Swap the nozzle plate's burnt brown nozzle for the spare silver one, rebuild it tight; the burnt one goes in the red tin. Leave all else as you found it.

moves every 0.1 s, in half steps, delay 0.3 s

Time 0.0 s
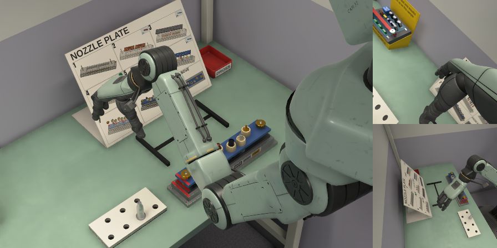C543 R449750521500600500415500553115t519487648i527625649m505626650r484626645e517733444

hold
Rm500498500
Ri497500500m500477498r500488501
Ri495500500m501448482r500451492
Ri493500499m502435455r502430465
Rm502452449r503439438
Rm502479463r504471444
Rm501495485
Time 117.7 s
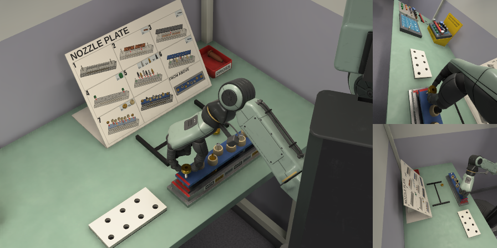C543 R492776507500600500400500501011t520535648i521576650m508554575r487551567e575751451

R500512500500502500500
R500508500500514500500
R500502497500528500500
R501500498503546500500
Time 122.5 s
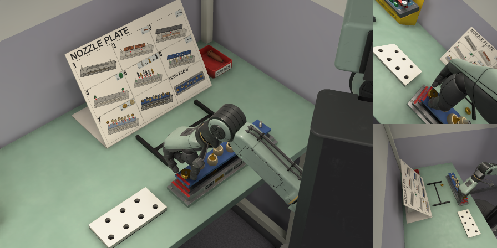C543 R489781507500600500419501559021t512525649i520577650m508553590r487548580e581752444

R513504555t499500500
R474502540t499499500i500489498
R453498499i500496499
R456500458i500499500
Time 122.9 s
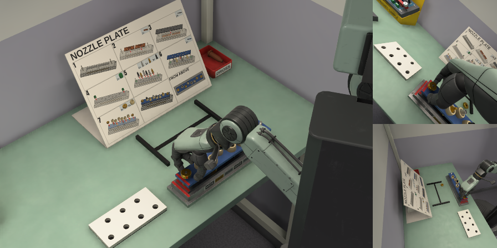C543 R496781507499600500419499559015t521535648i520584651m508553590r487548580e586752440

R490500444i500501500
R526498460t510511499
R547500501t504506500
R544500542t500501500
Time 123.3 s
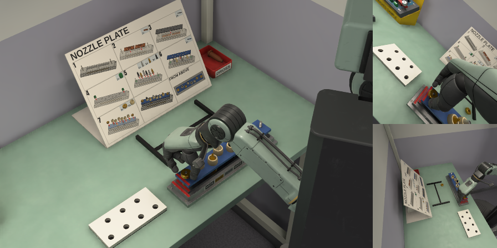C543 R489781505500600500419500559020t515526649i521578650m508553590r487548580e581752444

R513504555i499492499
R478502544i500489498
R472498523i500496499
Ri500499500
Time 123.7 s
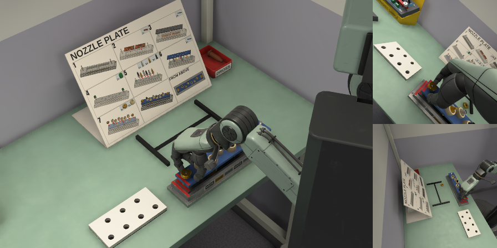C543 R496781507499600500419499559014t521535649i520584651m508553590r487548580e586752440

R497500500i500501500
hold
R497500498t502503500i500501500
R480500474t502503500
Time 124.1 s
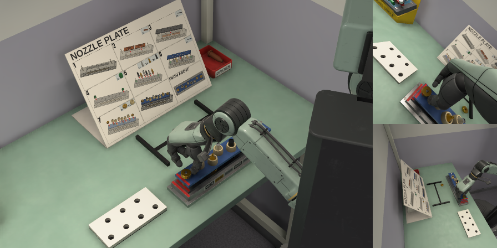C543 R492781512500600500419500559014t518532649i521577650m508553590r487548580e580752444

R467500451t503503500
R492500443t509505500
R523500457t513511499
R544502502t505506499
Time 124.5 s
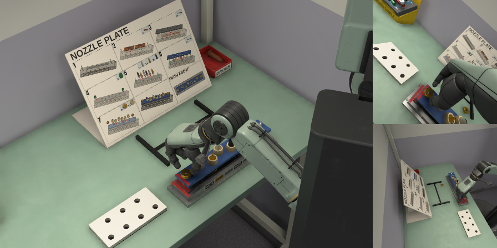C543 R490781509500600500419500559018t510528649i521578650m508553590r487548580e581752444

R544500542t499500500
R514502554i499494499
R475502539t497498500i500489498
R453500499i500496500
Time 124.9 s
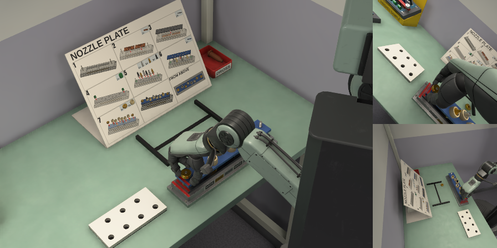C543 R494781504499600501419499559015t523536648i521587651m508553590r487548580e586752440

R456500458i500499500
R489500446
R526498460t510511499i500501500
R549500503
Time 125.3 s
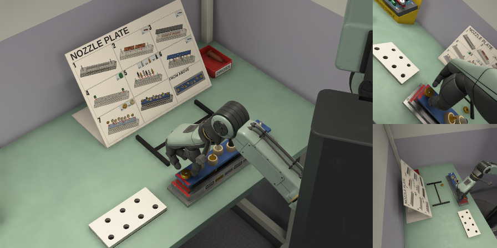C543 R490781509500600500419500559019t511527649i521577650m508553590r487548580e581752444

R544500542t501501500
R513504555i499493499
R474502540i500489498
R453500499t499499500i500496499
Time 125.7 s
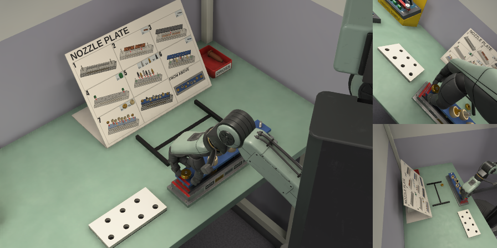C543 R494781504499600501419499559016t521535648i521588652m508553590r487548580e586752440

R456500458t499500500i500499500
R490500444
R526498460t510511499i500501500
R547500501t504506500
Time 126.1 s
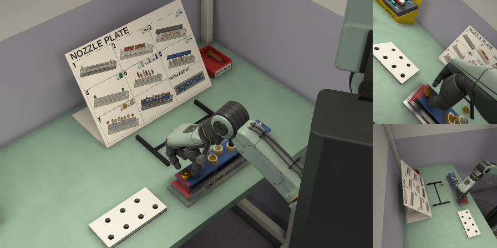C543 R490781509500600500419500559019t512527649i521577650m508553590r487548580e581752444

R544500542t501501500
R513502555t499499500i499492499
R474502540i500489498
R453500499i500496499
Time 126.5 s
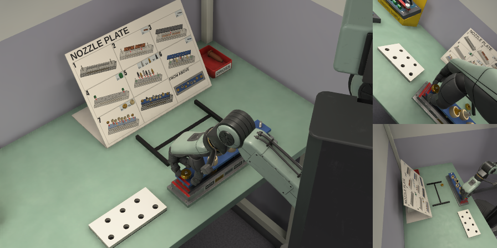C543 R494781504499600501419499559016t521535649i521588651m508553590r487548580e586752440

R456500458i500499500
R490500444t505505500i499501501
R526498457t510511500i500501501
R547500501t504506500
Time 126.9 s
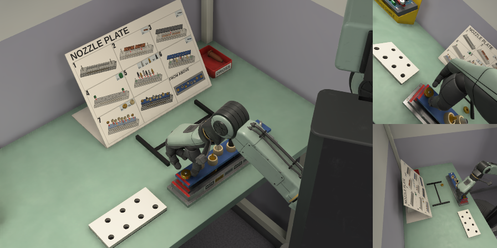C543 R490781509500600500419500559019t512527649i521577649m508553590r487548580e581752444

R544500542t501501500
R513502555t499499500i499493498
R474502540i500489498
R453500499
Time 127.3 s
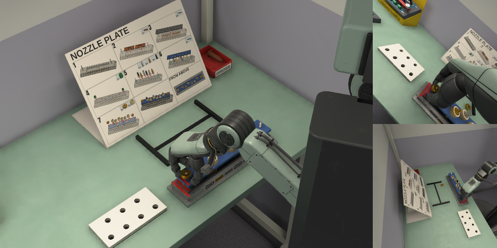C543 R494781504499600501419499559016t521535649i521588652m508553590r487548580e586752440

R456500458i500499500
R491500447t506506499i500501500
R526498460t509512499
R547500501t503506499
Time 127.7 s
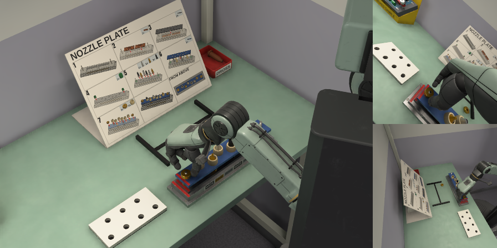C543 R490781509500600500419500559020t512526649i521577650m508553590r487548580e581752444

R544500542t500501500
R513502555t499499500i499493499
R475502539i500489498
R454500497i500496499
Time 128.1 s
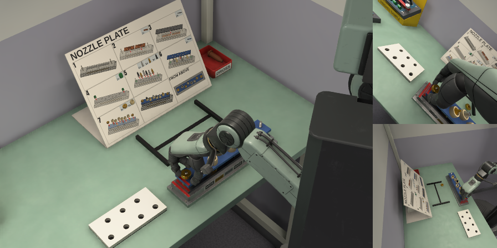C543 R494781504499600501419499559016t521535648i521588651m508553590r487548580e586752440

R456500458i500499500
R489498446i500501501
R526498460t510511499
R547502501
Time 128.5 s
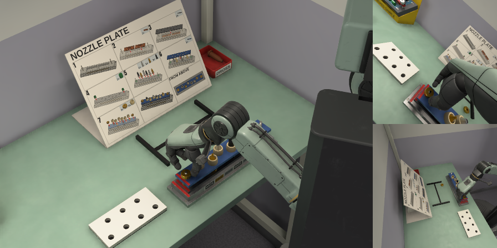C543 R490781509500600500419500559019t512527649i521577650m508553590r487548580e581752444

R544500542t501501500
R513502555t499499500i499493498
R477502546i499488497
R473500525i500496498
